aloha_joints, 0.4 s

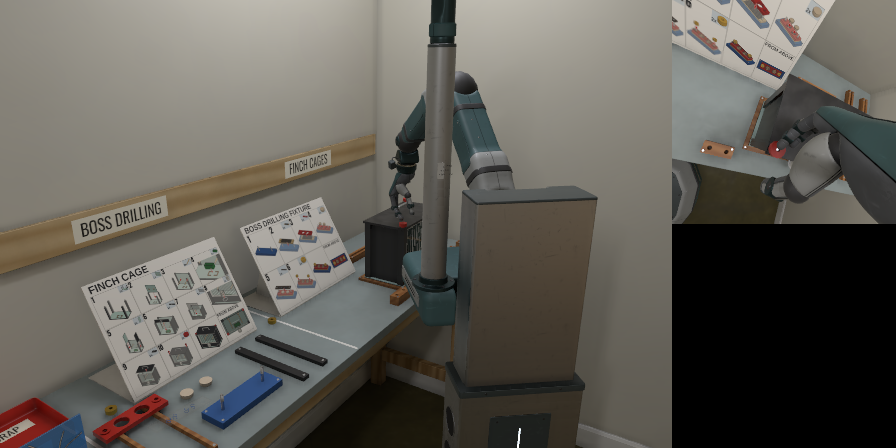R joints -10 35 90 47 -17, 583 98 272, -42 -26 -87, 78 38 -49, 52, tips 15 18 124, 21 76 126, 3 94 124. Torso joints 740. Base. Camera -1097 453 798, 95 -7 -31, -8 -100 -2
[-0.177, 0.603, 1.576, 0.828, -0.298, 0.54, 0.015, 0.018, 0.124, 0.021, 0.076, 0.126, 0.003, 0.094, 0.124, 0.740, 0.000, 0.000, 0.000]

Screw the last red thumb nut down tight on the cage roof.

[-0.201, 0.441, 1.973, 0.111, -0.513, 0.46, 0.015, 0.018, 0.124, 0.021, 0.076, 0.126, 0.004, 0.076, 0.126, 0.740, 0.000, 0.000, 0.000]
